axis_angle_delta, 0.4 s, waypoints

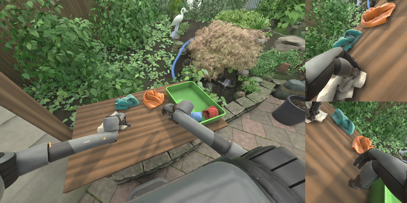R 489 -266 69, 0 0 -100, 98 18 0, 45, tips 17 16 124, 26 77 125, 6 78 125, -15 78 121. L 564 43 22, 4 0 -100, -96 26 -4, 0, tips 16 -44 124, 24 -51 125, 6 -49 124, -13 -49 119. Base. Camera 124 -26 680, 64 -23 -73, -33 -94 0

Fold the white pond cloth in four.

right position: 0.1 0.0 0.0; gripper: 4.5; thumb: 0.0 0.1 0.0; index: 0.0 0.0 -0.1; middle: 0.0 -0.1 0.0; ring: 0.0 0.0 0.0
left position: -0.7 -1.2 -0.3; rotation: -0.72 0.69 -0.04 0.5; thumb: 0.5 -2.7 -1.3; index: -0.1 1.7 -0.8; middle: 0.0 0.8 -0.4; ring: 0.0 0.0 0.0
base: 0.0 0.0 0.0
